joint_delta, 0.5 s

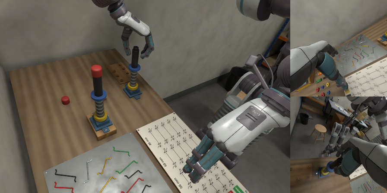R joints -38 120 34 108 137 -80 -120, 486 -361 229, 1 0 -100, -82 58 0, 40, tips 20 28 153, 34 88 154, 9 88 154. L joints 65 47 -49 132 41 -100 62, 583 143 256, 0 0 -100, -100 0 0, 119, tips 21 13 152, 30 -130 154, 6 -130 154. Torso joints 539. Base. Camera 875 216 644, -46 -56 -69, -83 55 11

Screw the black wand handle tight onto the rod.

R500500500500500500501498t501501500i500499500m500499500 B500500500
